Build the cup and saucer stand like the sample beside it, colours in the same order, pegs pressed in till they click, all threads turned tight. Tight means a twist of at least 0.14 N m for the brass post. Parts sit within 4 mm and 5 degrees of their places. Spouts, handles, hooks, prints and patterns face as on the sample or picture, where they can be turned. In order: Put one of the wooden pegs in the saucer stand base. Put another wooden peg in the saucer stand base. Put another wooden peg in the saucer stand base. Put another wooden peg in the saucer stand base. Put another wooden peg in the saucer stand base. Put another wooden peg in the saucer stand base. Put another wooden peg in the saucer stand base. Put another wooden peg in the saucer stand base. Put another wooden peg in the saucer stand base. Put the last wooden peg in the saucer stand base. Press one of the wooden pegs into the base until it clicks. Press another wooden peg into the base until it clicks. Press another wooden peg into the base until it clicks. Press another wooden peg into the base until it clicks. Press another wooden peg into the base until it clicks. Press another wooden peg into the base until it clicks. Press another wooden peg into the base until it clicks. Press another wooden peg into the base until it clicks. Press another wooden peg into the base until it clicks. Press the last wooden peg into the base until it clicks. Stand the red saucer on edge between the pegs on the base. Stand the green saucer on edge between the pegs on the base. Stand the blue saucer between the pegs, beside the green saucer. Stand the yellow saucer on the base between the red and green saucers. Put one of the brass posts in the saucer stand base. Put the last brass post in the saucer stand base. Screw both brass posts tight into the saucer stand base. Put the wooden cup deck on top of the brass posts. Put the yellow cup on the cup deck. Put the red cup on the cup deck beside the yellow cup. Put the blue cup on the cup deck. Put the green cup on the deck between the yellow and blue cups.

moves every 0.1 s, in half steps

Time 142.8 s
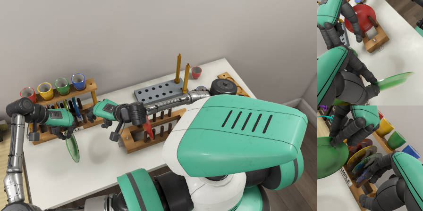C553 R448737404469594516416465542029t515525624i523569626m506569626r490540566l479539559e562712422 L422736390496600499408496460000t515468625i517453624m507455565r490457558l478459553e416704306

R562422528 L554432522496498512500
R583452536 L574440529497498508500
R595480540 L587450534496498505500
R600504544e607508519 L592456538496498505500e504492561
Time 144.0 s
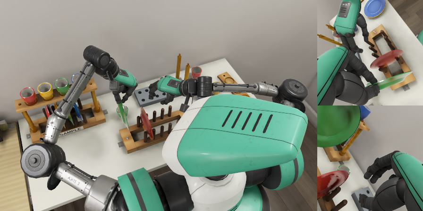C553 R506732430469594516416465542029t515525624i523569626m506569626r490540566l479539559e625712419 L475708412479597489413477456000t515468625i517453624m507455565r490457558l478459553e425695347

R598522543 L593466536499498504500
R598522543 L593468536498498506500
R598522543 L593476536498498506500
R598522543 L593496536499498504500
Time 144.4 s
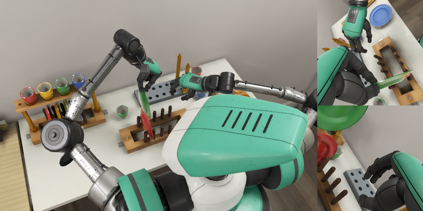C553 R526736439469594516416465542029t515525624i523569626m506569626r490540566l479539559e645707404 L494702420476596487415472456000t515468625i517453624m507455565r490457558l478459553e437689363

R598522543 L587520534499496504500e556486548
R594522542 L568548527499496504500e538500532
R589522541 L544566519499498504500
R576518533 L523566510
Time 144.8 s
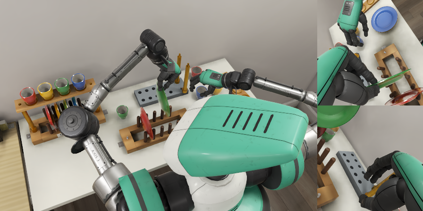C553 R546741448469594516416465542029t515525624i523569626m506569626r490540566l479539559e655700390 L509710426472595485417469454000t515468625i517453624m507455565r490457558l478459553e446688370

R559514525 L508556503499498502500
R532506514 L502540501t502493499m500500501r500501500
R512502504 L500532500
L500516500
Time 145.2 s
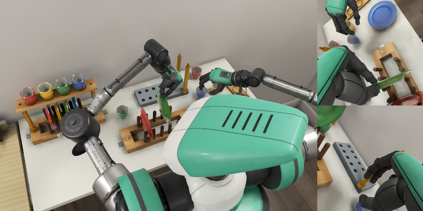C553 R555743452469594516416465542029t515525624i523569626m506569626r490540566l479539559e658698386 L510720427472595484417468454000t515468625i517453624m507455565r490458558l478459553e445693371

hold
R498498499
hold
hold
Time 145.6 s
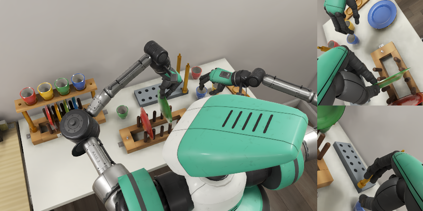C553 R555743452469594516416466542029t515525624i523569626m506569626r490540566l479539559e658698386 L510721427472595484417468454000t515468625i517453624m507455566r490458558l478459553e445694371

hold
L502506501496498512500
L505514504491496521500
L506524505493496520500
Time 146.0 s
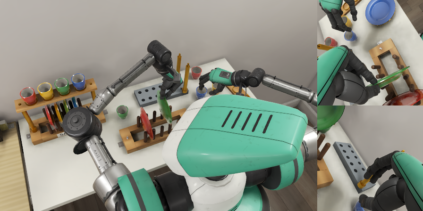C553 R554743452469594516416466542029t515525624i523569626m506569626r490540566l479539559e658698386 L510722427465592481421461454000t515468625i517453624m507455566r490458558l478459553e448692373

L505532504
L500542500
L498548499500500500500
L498546499
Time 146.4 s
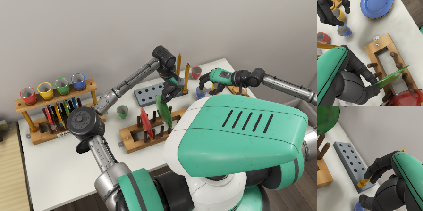C553 R554743452469594516416466542029t515525624i523569626m506569626r490540566l479539559e658698386 L510730427462590479423457454000t516468625i517453624m507455566r490458558l478459553e449695374

L500538500e494512498
L498532499
L497526498
L498522499
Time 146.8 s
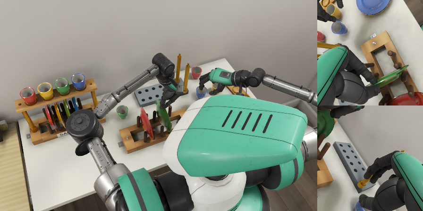C553 R555743452469594516416466542029t515525624i523569626m506569626r490540566l479539559e658698386 L510738427462590479423456454000t516468625i517453624m507455566r490458558l478459553e448698373

L498516499
L500508500
L500504500
hold
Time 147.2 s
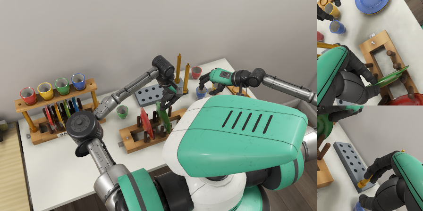C553 R555743451469594516416465542029t515525624i523569626m506569626r490540566l479539559e658698386 L510740427462590480423457454000t516468625i517454624m507455566r490458558l478459553e447699373

hold
Lt501496499i501502499
Lt500499500i500499500
Lt500501500
Lt500501500i499498501
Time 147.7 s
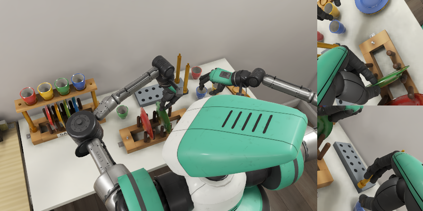C553 R555743452469594516416466542029t515525624i523569626m506569626r490540566l479539559e658698386 L510740427462590479423457454000t516469626i518453624m507455566r490458558l478459553e447699373

Lt500502500i499498501
Lt500503500i500498501
L498496499t500506499i499489500m500501503r500500502l500501502
L500490500t499504499i498487500m500501505l500501504
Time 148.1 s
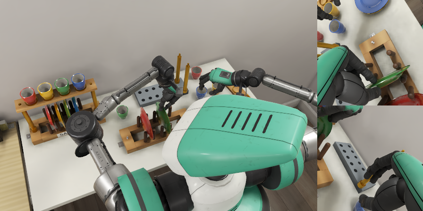C553 R554743452469594516416466542029t515525624i523569626m506569626r490540566l479539559e658698386 L510740427462590479423457454005t516473625i517449625m507456566r490458558l478459553e447699373

L503480500t499501499i498488500m500500506r500503504l500500503
L507470500t500497499m500500505r500503504l500500502
L512458504t500495500m500500502r500502503l500500502
L514452505m500500502r500500502
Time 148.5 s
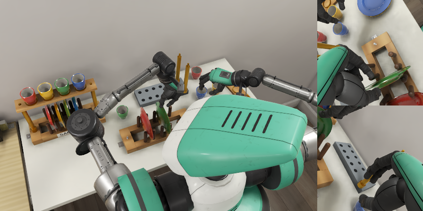C553 R554743452469594516416466542029t515525624i523569626m506569626r490540566l479539559e658698386 L511734427462590479423457454010t515472624i515437625m507456573r490461563l478460557e449697374

L508466503r500499503l501501502
L503486500l501501502
Lr500499501l501501501
Lr500499501
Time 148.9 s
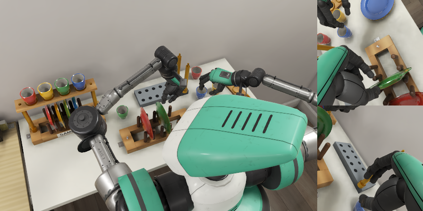C553 R554743452469594516416466542029t515525624i523569626m506569626r490540566l479539559e658698386 L512730428462590479423457454008t515470625i515437625m507456574r490460566l479461559e450695375

L500500500
B498495500
B496486500
B493476500
B490468500
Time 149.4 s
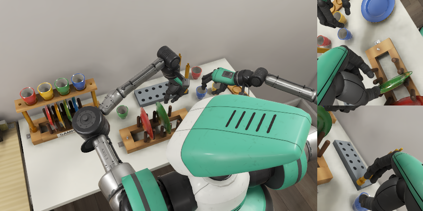C553 R557743452470594516416466542029t515525624i523569626m506569626r490540566l479539559e663698386 L515730428462590479423457454008t515470625i515437625m507456574r490460566l479461559e456695375

B488462500
B487457500
B486456500
B486457501
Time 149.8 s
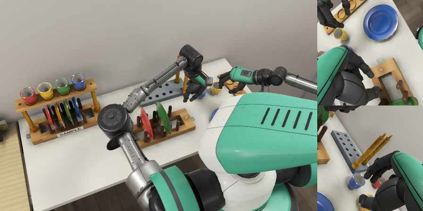C553 R578743454469594516416466542029t515525624i523569626m506569626r490540566l479539559e681698388 L535730430462590479423457454008t515470625i515437625m507456574r490460566l479461559e474695377

B487460501
B489465500
B492472500
B495481500
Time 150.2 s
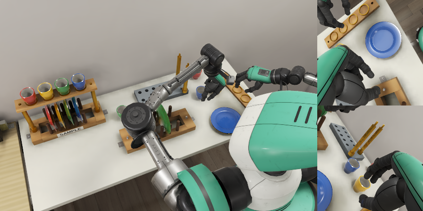C553 R594743455469594516416465542029t515525624i523569626m506569626r490540566l479539559e696698390 L552730432461590479423456454008t515470625i515437625m507456574r490460566l479461559e489695378

B497491500
hold
hold
hold
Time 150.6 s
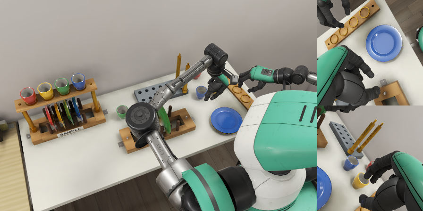C553 R596743456469594516416465542029t515525624i523569626m506569626r490540566l479539559e699698390 L553730432462590479423456454008t515470625i515437625m507456574r490460566l479461559e492695379

hold
hold
R497512498498484499500 L515526494506490489500t500504500i500496500
R488522493500468497500 L527554485513482480500t500506500i500494500
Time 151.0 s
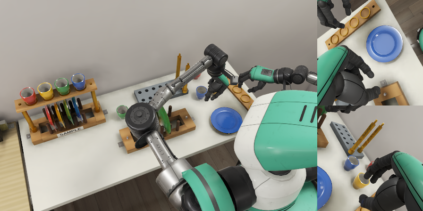C553 R596743456469594515416466542029t515525624i523569626m506569626r490540566l479539559e698698391 L554730432462590480423457453009t515470625i515437625m507456574r490460566l479461559e490696378

R485528491500462497500 L533570480518478473500
R486528492500462497500 L533570480518476473500
R489530491498460496500 L534570478520476475500
R489530491501460496500 L536570480521476476500
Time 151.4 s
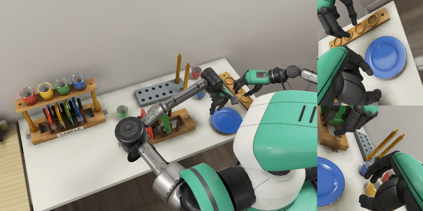C553 R592750453469595505406468514029t515525624i523569626m506569626r490540566l479539559e695703397 L562747428484598488427481434017t515476625i515431625m507456574r490460566l479461559e483708372

R486530492501462496500 L533572480521478476500
R486530492500462497500 L529572482521478476500e477552464
R488530493500462497500 L521568486520480480500
R488528493501462496500 L513560490517484485500
